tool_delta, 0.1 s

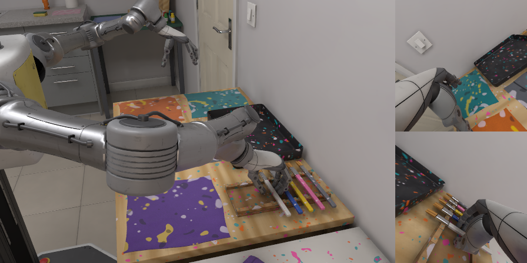R 171 600 739, 17 99 3, 96 -17 20, 21, tips 15 32 134, 25 70 135, 6 69 135, -11 70 131. L -87 420 1284, 0 100 0, -97 0 -22, 104, tips 9 10 133, 25 -112 135, 7 -113 135, -11 -113 131. Base. Camera 1427, -2 49 87, 100 4 0

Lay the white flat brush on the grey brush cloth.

R500501500500500500499t500500500i500500500m500500501r500498500 L500500500 B500500500
